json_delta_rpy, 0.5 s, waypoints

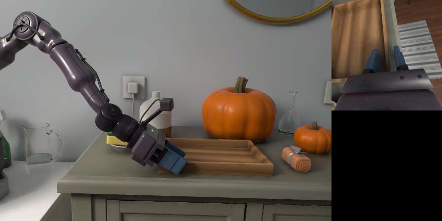R 614 -130 29, 85 1 -53, 0 -100 0, 36. Camera 588 -704 264, -1 98 -20, 100 1 2

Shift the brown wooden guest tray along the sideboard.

{"arm": {"position": {"x": -0.1, "y": 0.0, "z": -0.7}, "grip": 0.00}}
